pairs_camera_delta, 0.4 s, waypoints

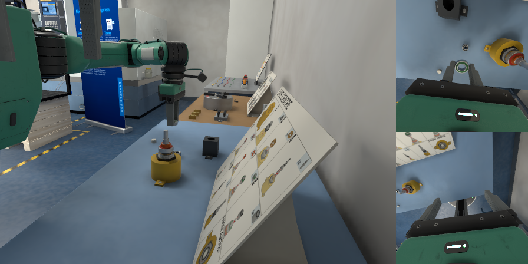R -152 -90 264, -3 95 31, -26 29 -92, 110. L -82 -38 807, -4 94 33, -26 31 -92, 34. Base. Camera 345, 4 -95 -32

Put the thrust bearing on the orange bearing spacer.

R: position x=+0 y=+0 z=-1 | L: position x=-2 y=+6 z=-152 rotation rx=-0.2 ry=+0.0 rz=+0.1 grip=-10
